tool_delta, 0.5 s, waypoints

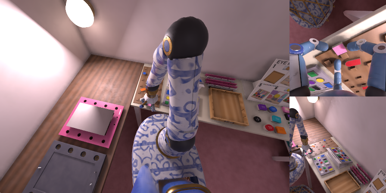R 41 710 329, 0 100 0, -31 0 95, 46, tips 0 -31 133, 27 15 133, -27 15 132. Base. Camera 720, 0 87 49, 100 0 0

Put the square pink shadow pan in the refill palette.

R500500504500500500492t500504500i496498500m504498500 B500500501
